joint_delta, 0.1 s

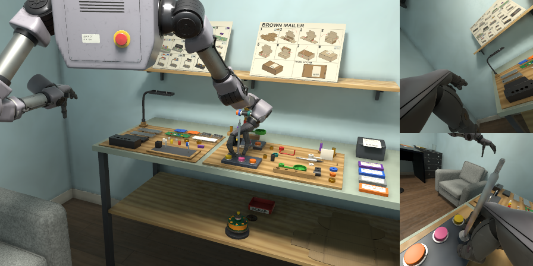R joints 29 26 44 53 -104 -102, 393 -426 831, -31 0 -95, 0 100 0, 31, tips 15 24 124, 22 69 126, 5 70 125, -11 40 66, -27 38 60. L joints -44 20 136 -17 -27 34, 340 310 1030, 50 1 -86, -86 0 -50, 96, tips 15 12 123, 26 -105 124, 5 -106 125, -16 -106 122, -40 -102 103. Torso joints 651. Base. Camera -1063 -324 1377, 95 5 -30, 6 -100 2

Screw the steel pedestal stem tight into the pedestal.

R556463421386466376500t500500500i500500499r500500500l500500500 L500500501503500499500t500500500m500500500l500500500 B500500500
